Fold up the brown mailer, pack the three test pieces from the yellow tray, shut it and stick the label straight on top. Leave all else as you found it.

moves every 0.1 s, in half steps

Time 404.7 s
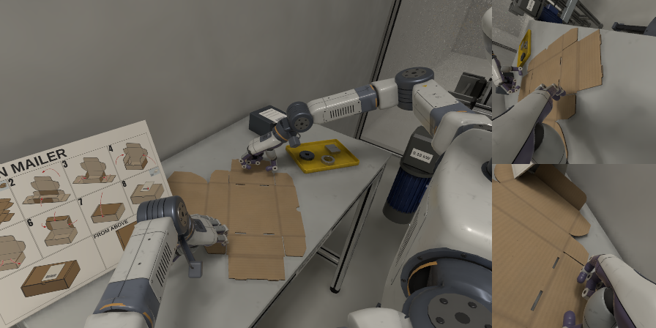C535 R521662470500600500400500505029t516517607i516577607m506543574r490541566l478539559e623586469 L479659379472595517421488440096t515536606i521371608m504370608r487369604l469375583e472598278

hold
hold
hold
hold
hold
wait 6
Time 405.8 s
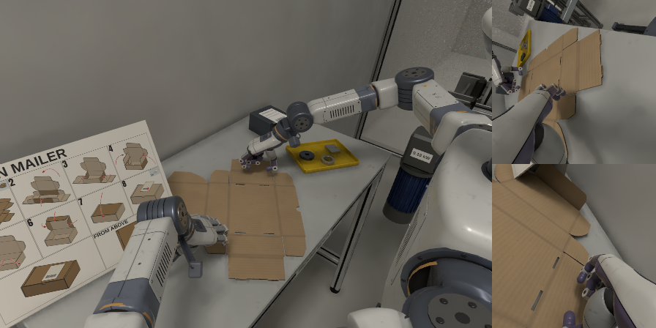C535 R521662470500600500400500505029t516517607i516577607m506543574r490541566l478539559e623586469 L479659379472595517421488440096t515536606i521371608m504370608r487369604l469375583e472598278

hold
hold
hold
hold
hold
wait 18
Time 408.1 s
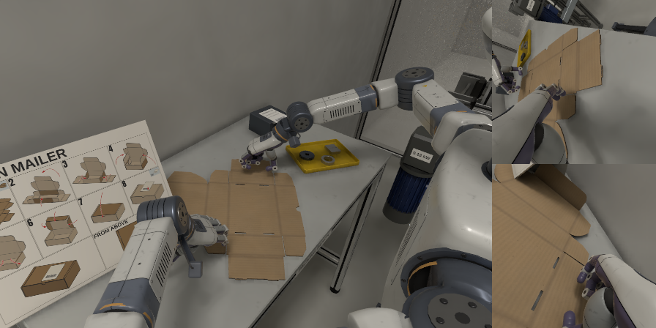C535 R521662470500600500400500505029t516517607i516577607m506543574r490541566l478539559e623586469 L479659379472595517421488440096t515536606i521371608m504370608r487369604l469375583e472598278

hold
hold
hold
hold
hold
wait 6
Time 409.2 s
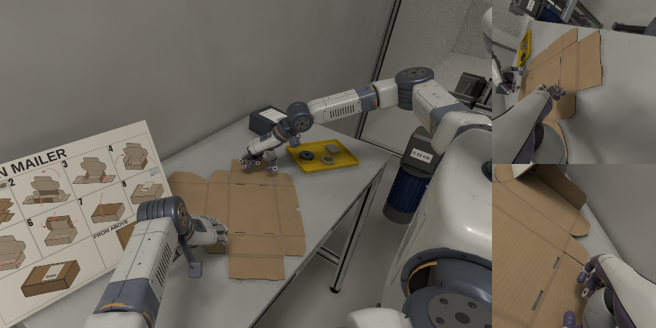C535 R521662470500600500400500505029t516517607i516577607m506543574r490541566l478539559e623586469 L479659379472595517421488440096t515536606i521371608m504370608r487369604l469375583e472598278

hold
hold
hold
hold
hold
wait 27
